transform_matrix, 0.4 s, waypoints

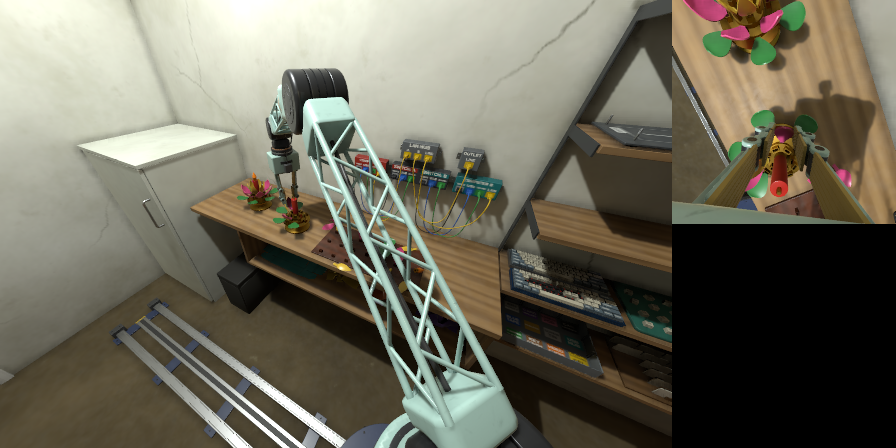R 1035 74 117, 1 -1 -100, 18 -98 1, 36. Base. Head -20 37. Camera 62 181 682, 75 -27 -60, -34 -94 0
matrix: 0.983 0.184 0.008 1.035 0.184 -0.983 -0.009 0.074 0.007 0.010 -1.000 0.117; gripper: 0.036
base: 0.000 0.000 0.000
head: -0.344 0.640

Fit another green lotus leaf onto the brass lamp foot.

matrix: 0.983 0.184 0.009 1.035 0.184 -0.983 -0.009 0.074 0.007 0.010 -1.000 0.117; gripper: 0.050
